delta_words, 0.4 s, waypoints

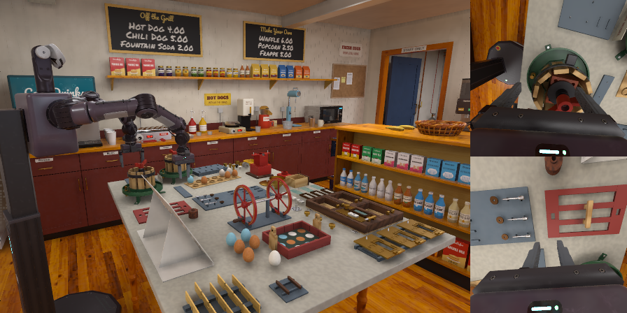R -283 451 1526, 0 100 0, -87 0 -50, 34. L -616 417 1672, 0 100 -1, 80 1 61, 110. Base. Camera 621, 0 22 98, 100 1 0

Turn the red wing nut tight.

R right 1 near 1 tipaway 0 L right 53 near 54 ccw 14 open 1 B500500500
